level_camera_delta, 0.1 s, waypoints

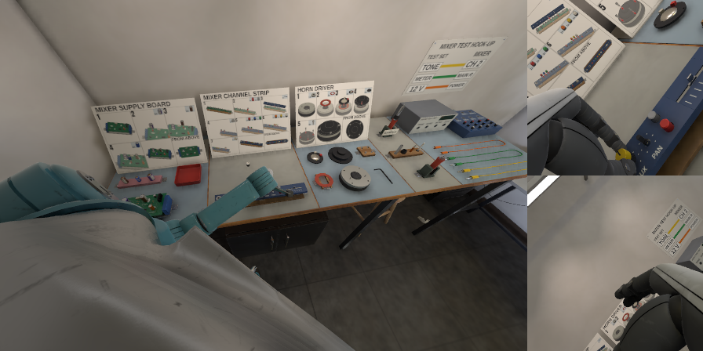R 478 192 83, -82 -10 57, 57 -2 82, 96, tips 15 -12 123, 21 106 124, 4 106 125. L 11 577 413, -3 100 4, -6 4 -100, 3, tips 16 -34 124, 16 -58 125, 6 -45 63. Base. Head 35 50. Camera 640, 0 77 64, 100 0 0

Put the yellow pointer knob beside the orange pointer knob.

R499500500 L500500500500500500497t501495499i500506498m500500500 B500500500 E504501
